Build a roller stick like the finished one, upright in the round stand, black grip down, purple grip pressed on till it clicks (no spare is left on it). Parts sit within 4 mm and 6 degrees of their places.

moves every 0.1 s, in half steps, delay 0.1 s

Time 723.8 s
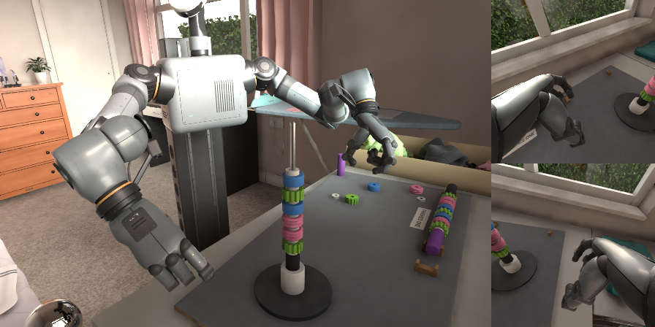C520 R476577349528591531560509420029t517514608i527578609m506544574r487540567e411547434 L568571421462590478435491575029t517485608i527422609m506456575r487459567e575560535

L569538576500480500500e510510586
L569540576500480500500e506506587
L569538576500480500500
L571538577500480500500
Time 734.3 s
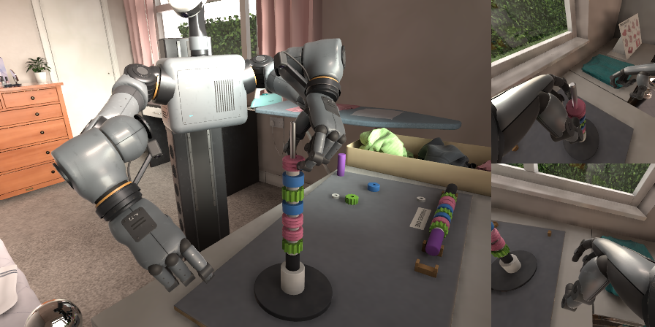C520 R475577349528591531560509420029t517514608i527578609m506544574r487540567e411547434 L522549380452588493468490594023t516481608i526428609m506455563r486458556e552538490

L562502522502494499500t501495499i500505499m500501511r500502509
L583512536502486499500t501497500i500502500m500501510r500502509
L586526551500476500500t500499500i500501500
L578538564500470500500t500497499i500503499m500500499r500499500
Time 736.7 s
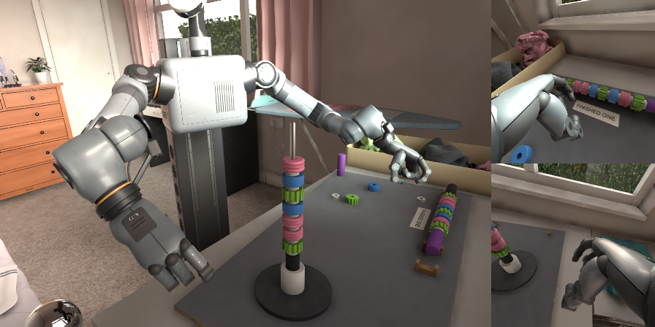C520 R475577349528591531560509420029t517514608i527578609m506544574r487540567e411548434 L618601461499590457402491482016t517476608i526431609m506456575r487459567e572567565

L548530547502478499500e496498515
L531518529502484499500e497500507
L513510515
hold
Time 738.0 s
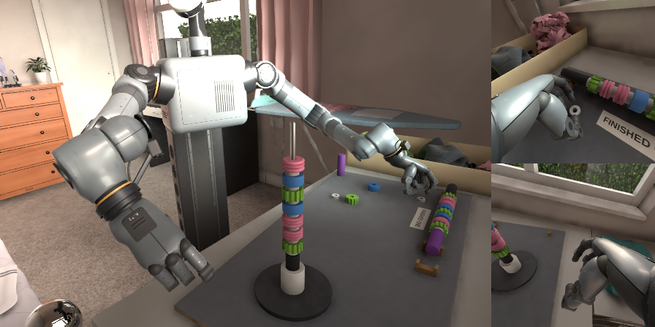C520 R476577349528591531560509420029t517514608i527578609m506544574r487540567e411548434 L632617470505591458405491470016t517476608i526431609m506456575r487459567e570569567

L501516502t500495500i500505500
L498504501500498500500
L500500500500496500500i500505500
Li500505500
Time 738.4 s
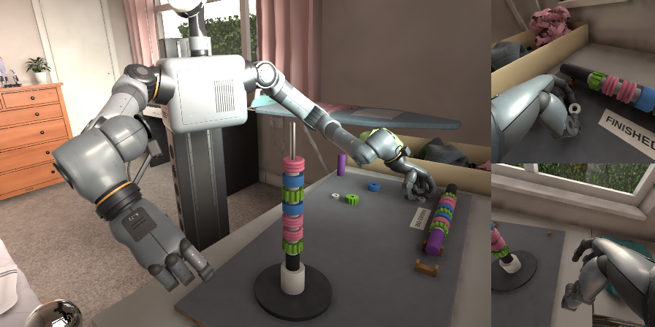C520 R475577349528591531560509420029t517514608i527578609m506544574r487540567e411548434 L632618470506591458406491468009t517472608i526436609m506456575r487459567e569570566

L500498500500496500500t500499500i500505500
Lt500501499i500501499
L498500501500498500500t500498498i500502498m500500498r500500498
L500502500502496499500m500500497r500500497
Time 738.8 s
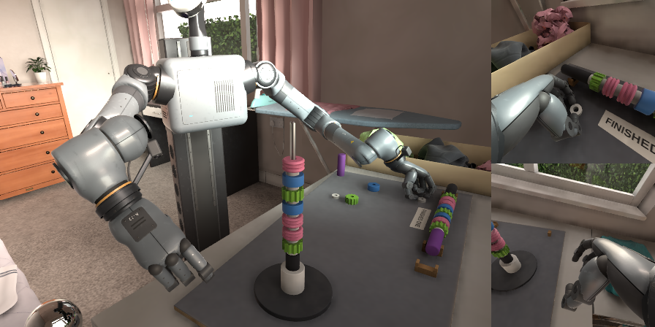C520 R475577349528591531560509420029t517514608i527578609m506544574r487540567e411548434 L632618470507591458406491466008t517472607i525439609m506456574r487459566e569570566

L500500500t501495498i500505498
L500498500500498500500t501495499i500506498m500500497r500500497
L500490500m500500497r500500497
L500478500t501494498i500507497m500500497e508490504
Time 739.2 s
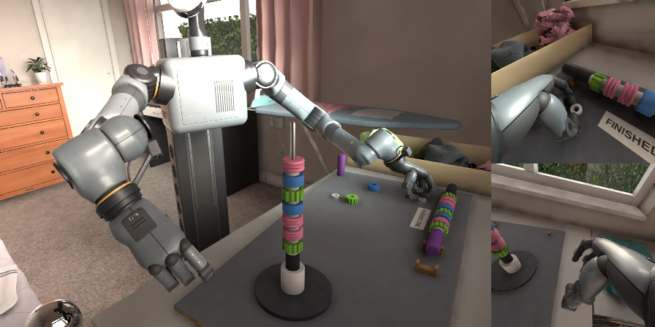C520 R476577349528591531560509420029t517514608i527578609m506544574r487540567e411548434 L632617470508591459407492464007t517471608i525439609m506456570r487459563e569570565

L500460500t501493497i499507497m500500497r500500497e512484506
L498452501m500500497
L500468500
L500490500m500500497r500499497
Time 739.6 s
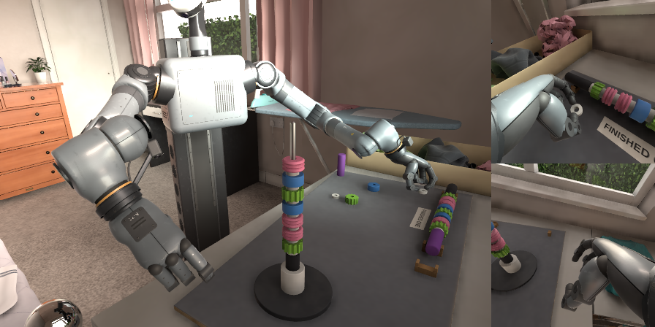C520 R475577349528591531560509420029t517514608i527578609m506544574r487540567e411548434 L632609470508591459407492465007t517471608i525439609m506456567r487459560e571568566

hold
L500500500
L499498498i499508496m500499498r500499499
L489490491500504500500
L476482480500510500500
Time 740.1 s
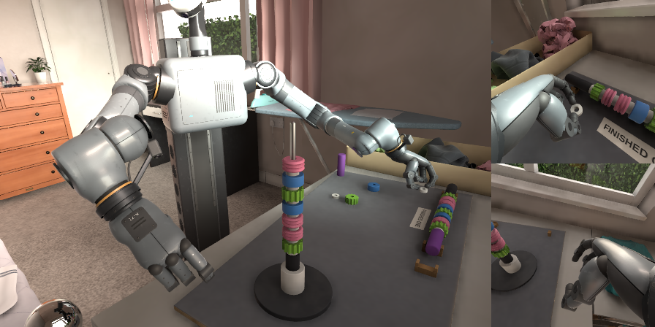C520 R476577349528591531560509420029t517514608i527578609m506544574r487540567e411548434 L632609470508591459407492465007t517471608i525439609m506456564r487458557e571568566

L459466463500518500500
L443454448500526500500
L434446442500530500500e513488483
L431446441500530500500e515486479
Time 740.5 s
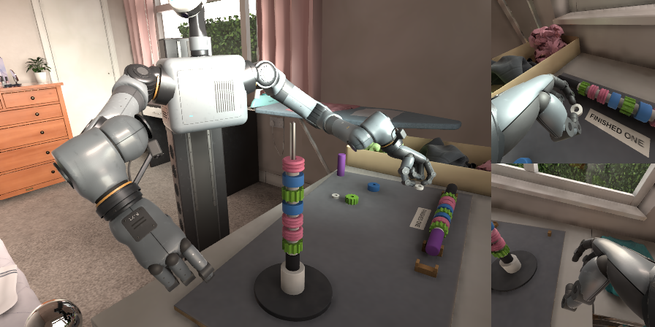C520 R476577349528591531560509420029t517514608i527578609m506544574r487540567e411548434 L621601461501591458402492480007t517471608i525439609m506455563r486458557e572566563

L431446439498532501500e513488473
L431446439500532503500e511488467
L431446439501532502500
L431444439500532500500
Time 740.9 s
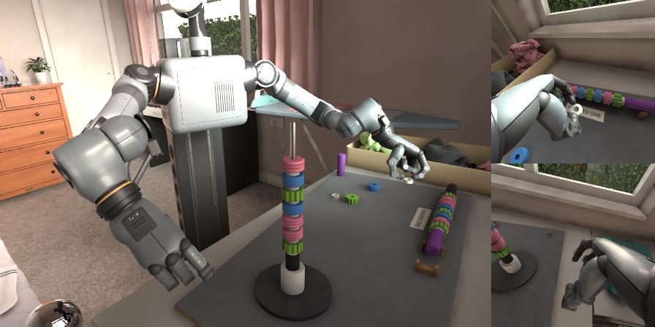C520 R476577349528591531560509420029t517514608i527578609m506544574r487540567e411547434 L605589448491591459400492504007t517471608i525439609m506455563r486458557e575564556

L430444440500530500500
L432446440498530501500
L431446439500532503500
L431446439501532502500e507478441
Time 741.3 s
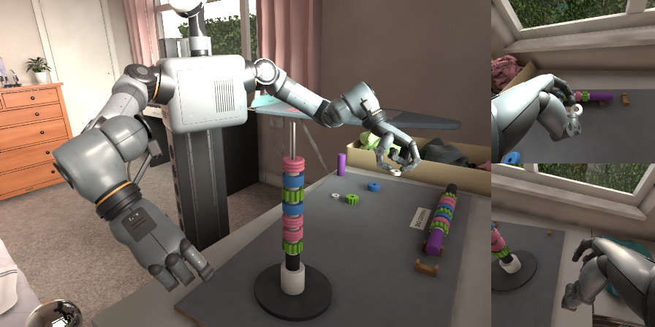C520 R475577349528591531560509420029t517514608i527578609m506544574r487540567e411548434 L590577434482591462404492527007t517471608i525439609m506455563r486458557e576561544

L431444439500532500500
L432446440498530501500
L431446439498530501500
L431444439500532500500
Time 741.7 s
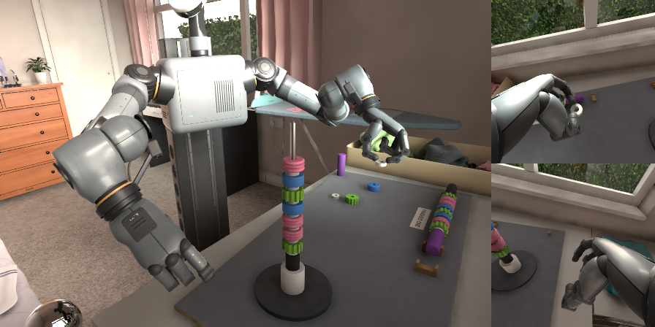C520 R475577349528591531560509420029t517514608i527578609m506544574r487540567e411548434 L572563419472591469415492552007t517471608i525439609m506455563r486458557e576556530

L431446439500532500500
L431444439498530501500
L430446440498530501500
L430444440498530501500
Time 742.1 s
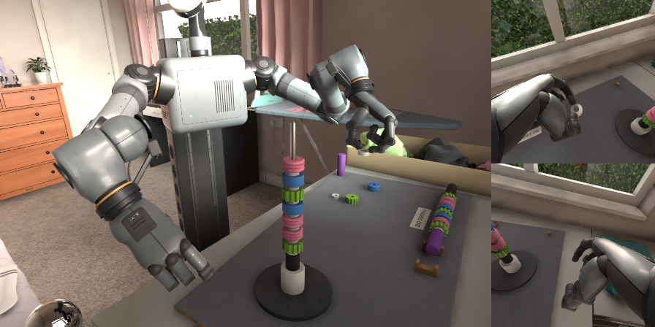C520 R475577349528591531560509420029t517514608i527578609m506544574r487540567e411548434 L558552408466591475428491568007t517471608i525439609m506455563r486458557e572549514

L431446439500530500500e474452433
L431446439500532500500
L431444439498532501500
L431444439498530501500
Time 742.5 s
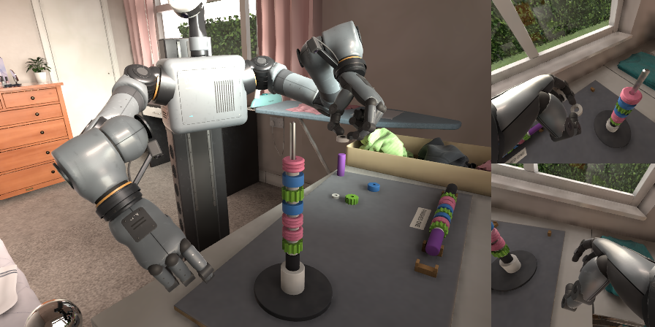C520 R475577349528591531560509420029t517514608i527578609m506544574r487540567e411548434 L543540394461591485446491584007t517471608i525439609m506455563r486458557e564538499

L430446440498528501500
L435450444498528501500
L452462458500522500500
L471476474499512498500
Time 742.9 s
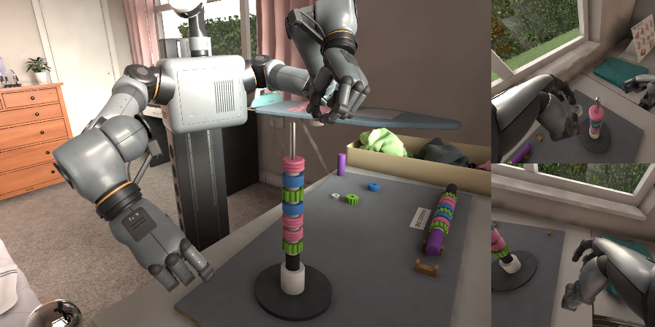C520 R475577349528591531560509420029t517514608i527578609m506544574r487540567e411548434 L527528381458591495468491594007t517471608i525439609m506455563r486458557e552526487

L489490488497504500500
L498496497498502501500
hold
hold
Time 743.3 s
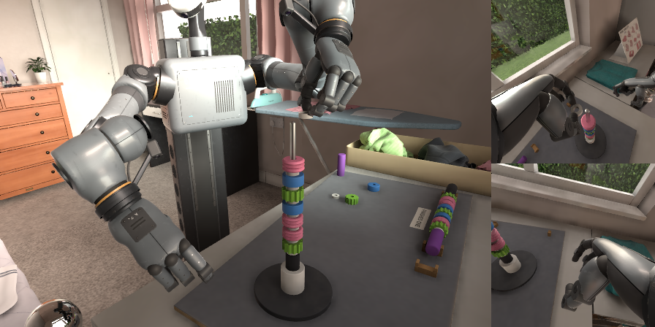C520 R475577349528591531560509420029t517514608i527578609m506544574r487540567e411548434 L525527379458591495470491595007t517471608i525439609m506455563r486458557e550524485

hold
L490498500
L482498498
L477498499499500498500
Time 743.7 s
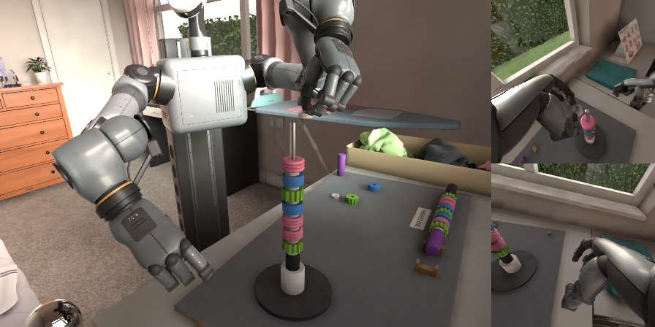C520 R476577349528591531560509420029t517514608i527578609m506544574r487540567e411548434 L524527379458591495470491595007t517471608i525439609m506455563r486458557e549524485

L479500498
L484504499
L493506500
L498508501
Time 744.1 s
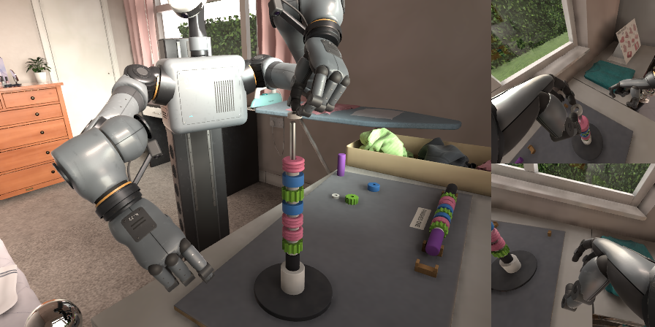C520 R475577349528591531560509420029t517514608i527578609m506544574r487540567e411548434 L520527379459591494470492595007t517471608i525439609m506455563r486458557e548524485

L500512500
L500516500
L500522500
L501530502
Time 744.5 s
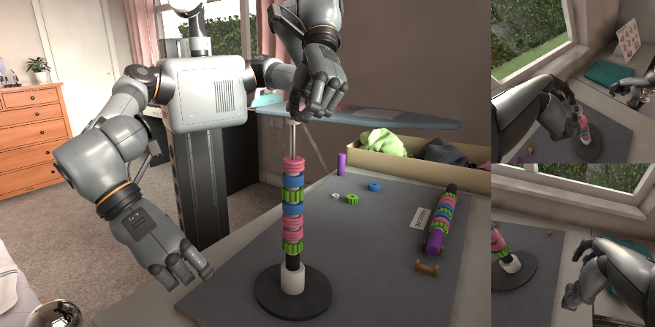C520 R475577349528591531560509420029t517514608i527578609m506544574r487540567e411548434 L519530379459591494470492595007t517471608i525439609m506455563r486458557e549527485

L501536502
L501546502
L500552500
L500542500e509518509
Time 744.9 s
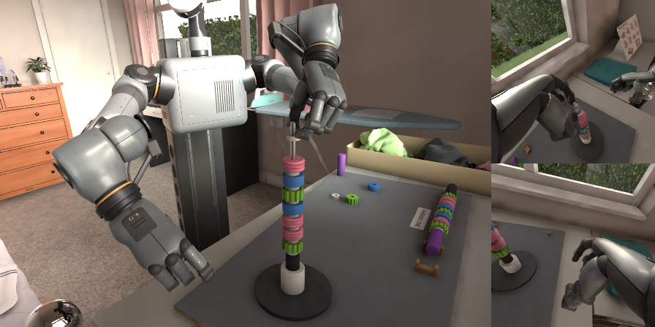C520 R475577349528591531560509420029t517514608i527578609m506544574r487540567e411548434 L520541379459591494470492595007t517471608i525439609m506455563r486458557e550533487

L500526500t502495498i500506497
L501510502499498498500t501498499i500502499
Lt500501500i500499500
L500498500500498500500i500498500
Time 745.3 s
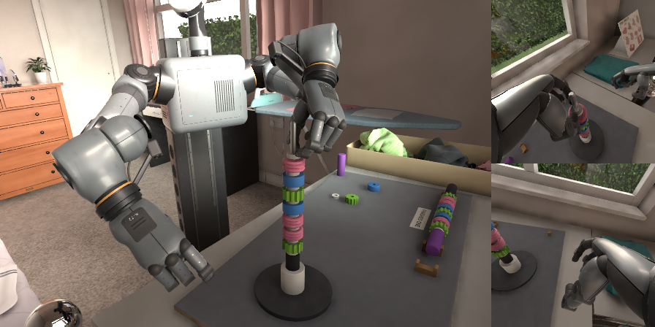C520 R475577349528591531560509420029t517514608i527578609m506544574r487540567e411548434 L520544379459591494469493595007t517471608i525439609m506455563r486458557e551534488

L503500500500496500500t499503500i500497500
L514498502t500505500i501493500m500501503r500501503
L533498508t500502500i500496500m500500506r500501505
L555506525t501506501i501492500m500499507r500501505
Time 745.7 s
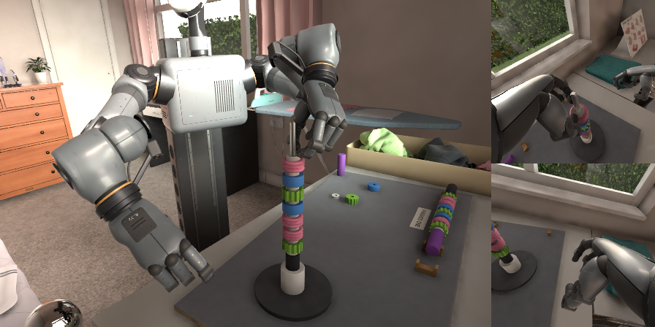C520 R475577349528591531560509420029t517514608i527578609m506544574r487540567e411548434 L522544379459591493467493594013t517475608i526434609m506456565r487458558e553535489

L570516543t500510502i501489500m500500506r500501506
L566532564501500502500t500510501i501489500m500500505r500501505
L551546577500502503500t500506500m500501504
L541552581500502503500t500502499r500500502
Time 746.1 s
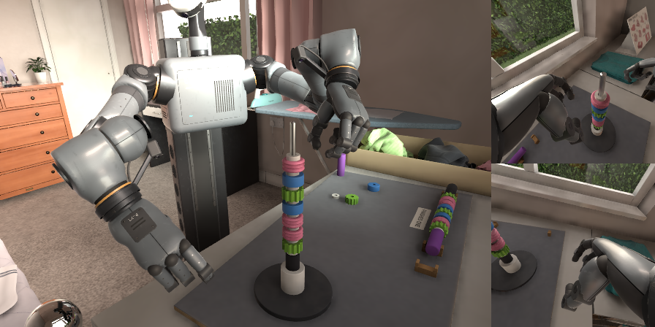C520 R476577349528591531560509420029t517514608i527578609m506544574r487540567e411548434 L537551392459591492468493594029t517485609i527422609m506456573r487460566e564544501

L540552582r500500501
L538552584m500500501
L538552584502502503500
L540552582
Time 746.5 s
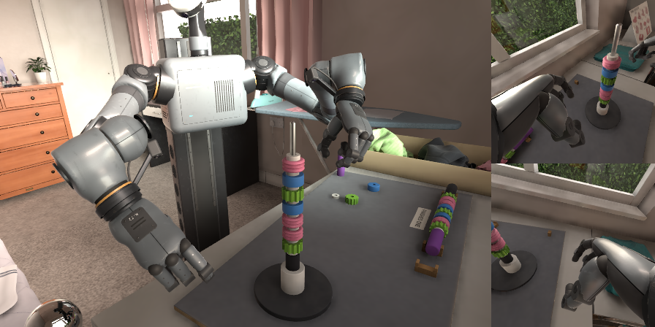C520 R475577349528591531560509420029t517514608i527578609m506544574r487540567e411547434 L545562411457590493468493594030t517485608i527422609m506456575r487460566e572555520

L540552582e525526593
L540552582
L540552582501502502500
L540554582
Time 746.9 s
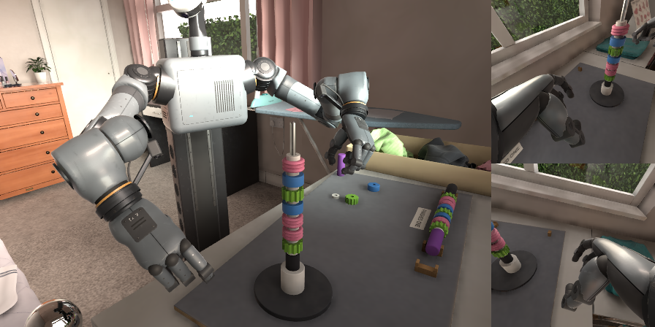C520 R475577349528591531560509420029t517514608i527578609m506544574r487540567e411548434 L553572427457590493468492595030t517485608i527422609m506456575r487460566e576561541

L538552584501500502500
L538552584501500502500
L540552582502502503500
L540552582
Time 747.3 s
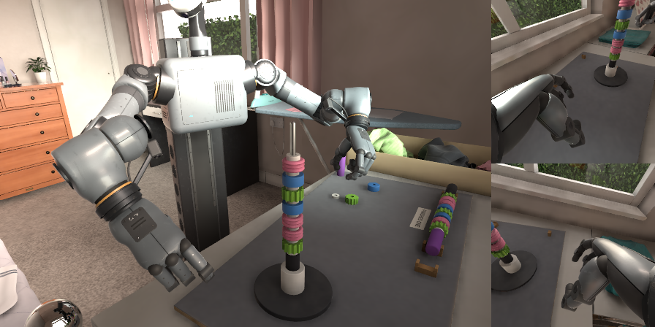C520 R475577349528591531560509420029t517514608i527578609m506544574r487540567e411548434 L562584445456589493469492595030t517485608i527422609m506456575r487460566e575562562

L540552582
L540552582501500502500
L538550581
L537550579501502502500
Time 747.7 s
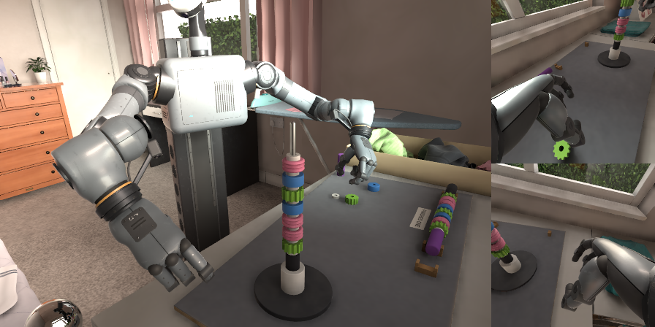C520 R475577349528591531560509420029t517514608i527578609m506544574r487540567e411548434 L571596463454589494469491595030t517485608i527422609m506456575r487460566e570561581

L537548575
L527536557
L516522536501500502500
L509510516
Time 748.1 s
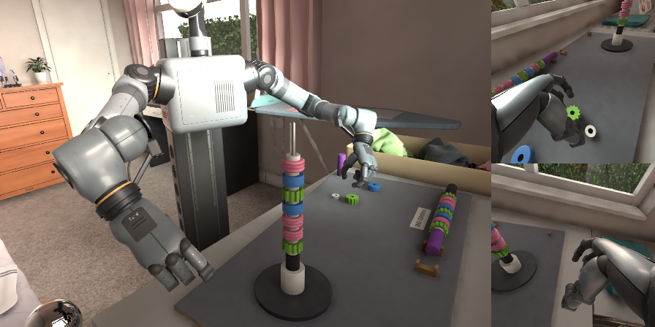C520 R476577349528591531560509420029t517514608i527578609m506544574r487540567e411548434 L578604477454588494470491595030t517485608i527422609m506456575r487460566e566560590

L502504503
hold
hold
hold
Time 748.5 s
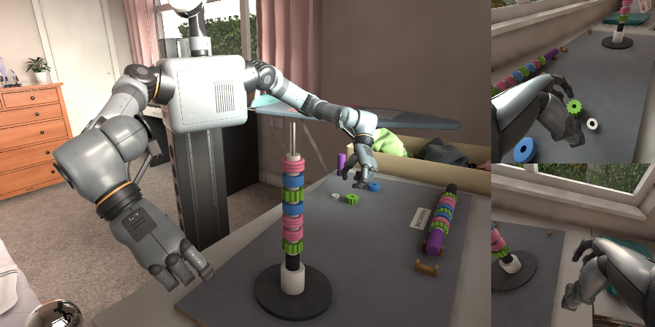C520 R475577349528591531560509420029t517514608i527578609m506544574r487540567e411548434 L578605479453588494470490595030t517485608i527422609m506456575r487460566e565560590

L501510492
L503524480
L506538474
L506548474
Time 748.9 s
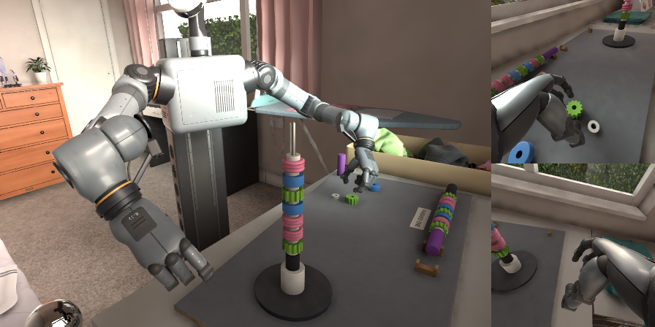C520 R475577349528591531560509420029t517514608i527578609m506544574r487540567e411548434 L579610475453588494470490595030t517485608i527422609m506456575r487460566e566562586

L503544483
L499532496t500497500i500503500
L500518500t500495500i499505500
L498508501500498500500
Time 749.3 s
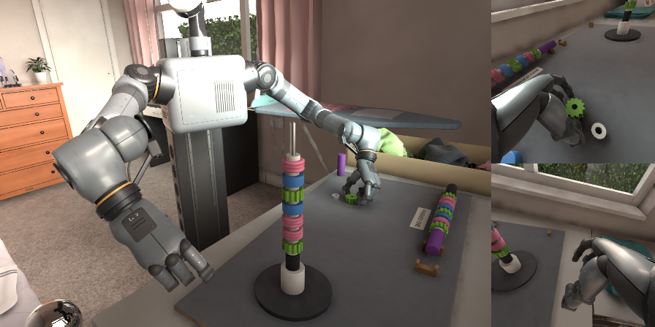C520 R475577349528591531560509420029t517514608i527578609m506544574r487540567e411548434 L579618473453588494470490595027t517483608i527424609m506456575r487460566e566565583

L500500500500496500500t500496500i499505500
L501498502500496500500t500497500i499505500
L501498502499496498500i499505500
L498500501t500497500i499505500
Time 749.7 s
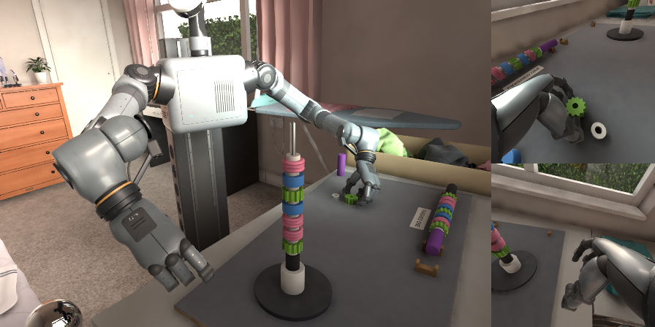C520 R475577349528591531560509420029t517514608i527578609m506544574r487540567e411548434 L579618473454588492467491594020t517480608i526430610m506456575r487460566e565566584

L498500501500498500500t500501499i500502499
L500500500500496500500t501498499i500503498m500500498r500500498
L500500500500496500500t501495498i500505497m500500497r500500497
L500498500
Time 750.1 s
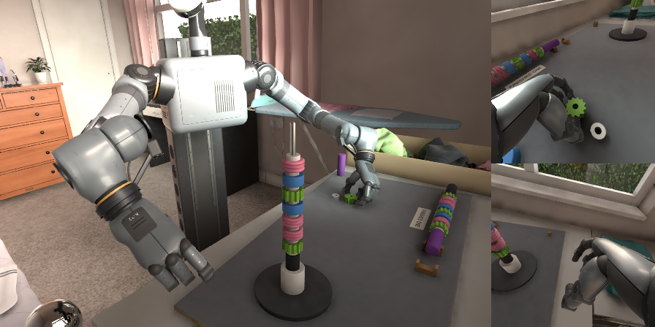C520 R476577349528591531560509420029t517514608i527578609m506544574r487540567e411548434 L579618473454588491465491593019t517480608i526431609m506456573r487460565e564566585

L500488500500498500500t501493498i500507498m500500497r500500497
L500476500m500500497r500500497
L500462500m500500497
L500454500m500500497r500500497
